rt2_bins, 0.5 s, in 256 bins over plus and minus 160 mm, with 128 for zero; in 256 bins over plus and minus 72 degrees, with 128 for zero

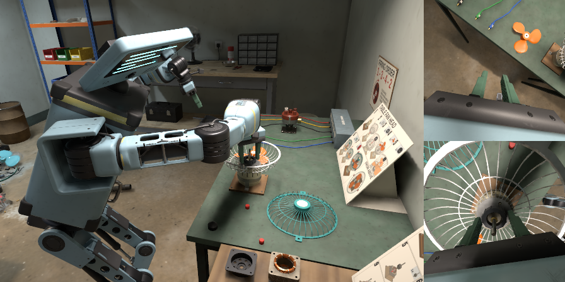R 572 15 921, 2 0 -100, -97 -22 -2, 58. L 406 375 1043, 42 0 -91, 0 -100 0, 30. Base. Camera 328 -951 1467, 9 90 -43, 99 -12 -4

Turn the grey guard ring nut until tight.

0 128 127 128 127 129 232 121 128 128 128 128 128 128 185 128 128 128
